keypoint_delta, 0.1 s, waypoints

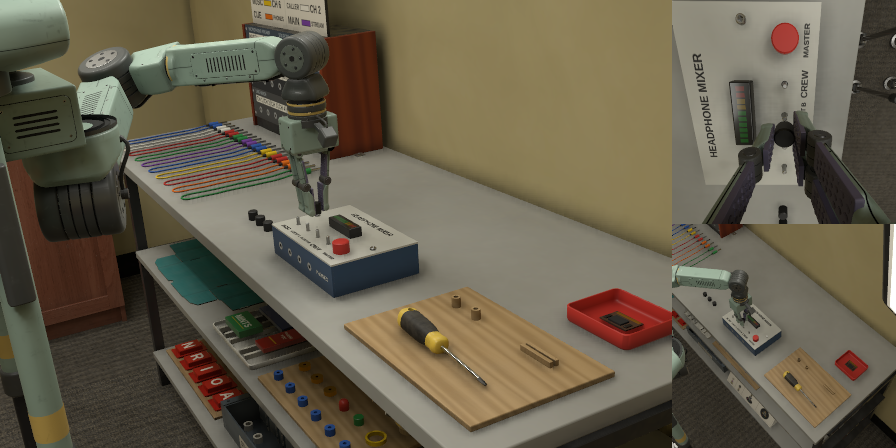R -73 453 1367, -1 100 0, -89 0 -45, 18. Base. Camera 576, -3 34 94, 100 8 0

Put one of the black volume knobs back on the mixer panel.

R513504474493500495507500502 B500500500
